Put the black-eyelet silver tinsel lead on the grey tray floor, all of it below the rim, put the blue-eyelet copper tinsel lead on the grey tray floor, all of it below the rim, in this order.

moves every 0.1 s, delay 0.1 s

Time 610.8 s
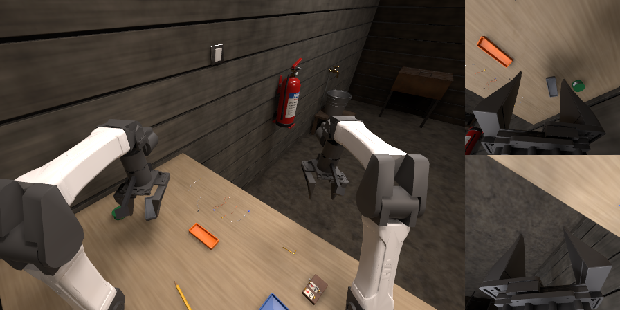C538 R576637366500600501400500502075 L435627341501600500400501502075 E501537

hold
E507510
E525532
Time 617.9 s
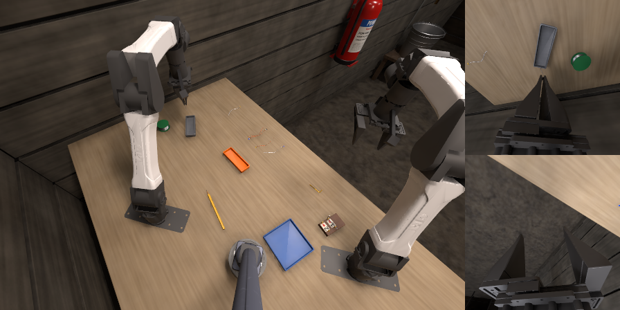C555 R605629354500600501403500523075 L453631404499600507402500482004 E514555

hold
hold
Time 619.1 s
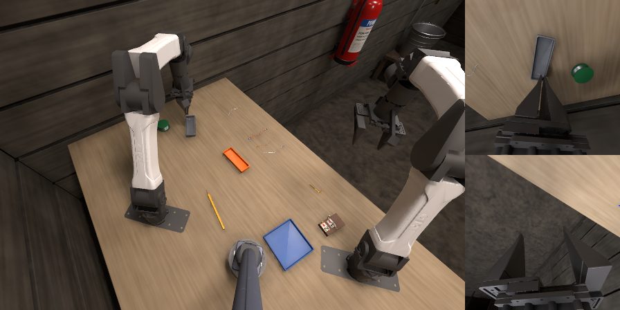C555 R605629354500600501403500523075 L454641400498600500401498483004 E514555

L505517478
L505520480
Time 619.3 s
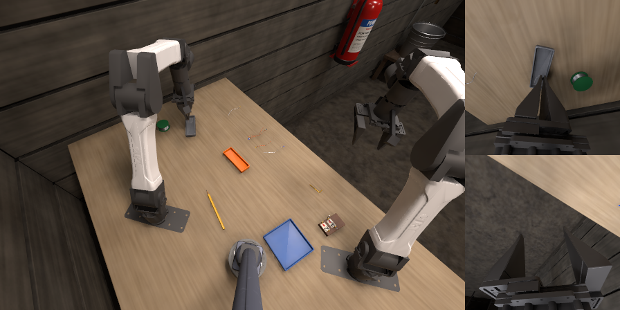C555 R605629354500600501403500523075 L454644395498600501402498483004 E514555

L505521483
L504520488
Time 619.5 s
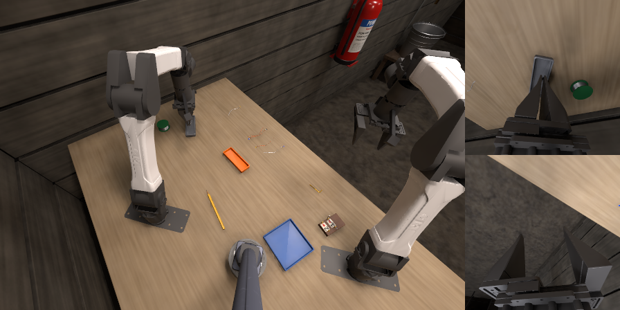C555 R605629354500600501403500523075 L455648392498600501401498483004 E514555

L503518494
L502516498
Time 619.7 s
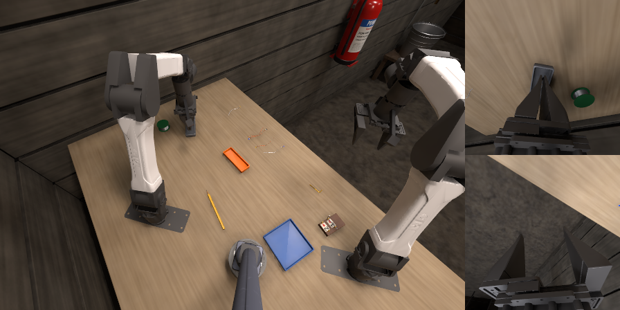C555 R605629354500600501403500523075 L456652390498600500402498483004 E514555

L502513500500500500510
L501509501500500500507
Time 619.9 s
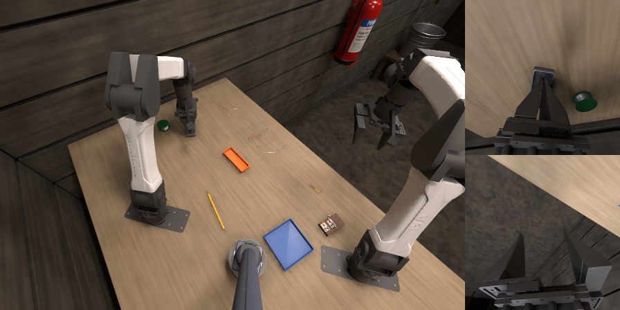C555 R605629354500600501403500523075 L456654389498600501402498483004 E514555

hold
hold
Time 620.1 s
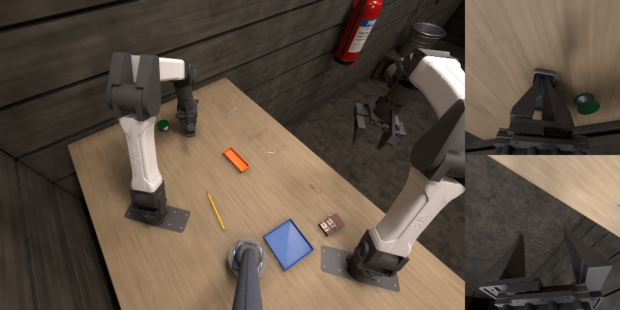C555 R605629354500600501403500523075 L456656390498600501401498483011 E514555

hold
hold
L503493499500501500500
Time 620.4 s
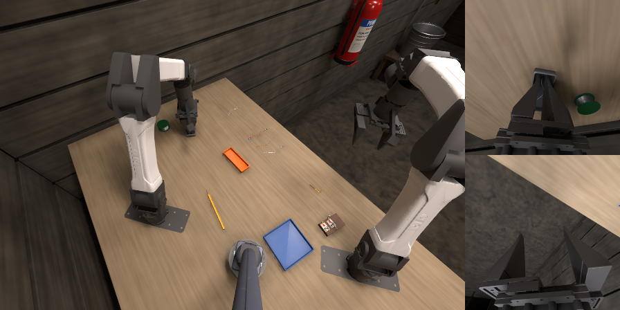C555 R605629354500600501403500523075 L456656390498600501401498483011 E514555

L506484499500503500500
L517475498500510500500
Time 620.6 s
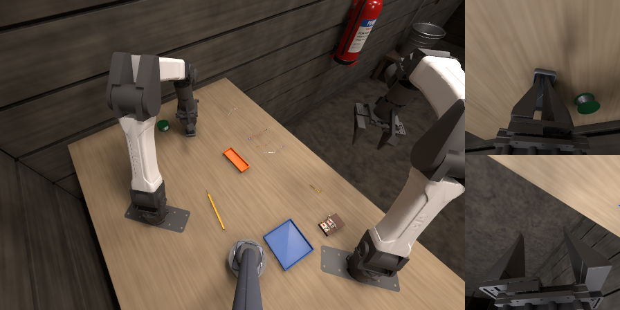C555 R605629354500600501403500523075 L457654389498600501401498484011 E514555

L529473497500516500500
L541480496500521500500
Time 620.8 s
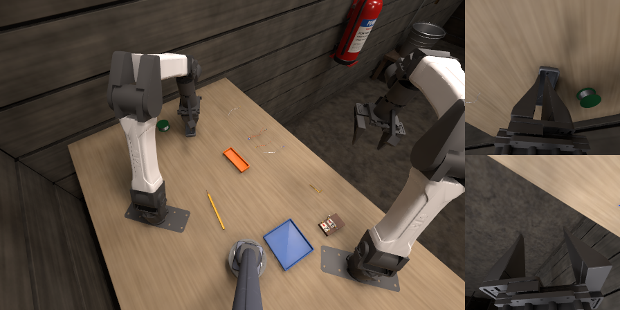C555 R605629354500600501403500523075 L460650389498600501400498491011 E514555

L547489496500522500500
L550496494499523500500
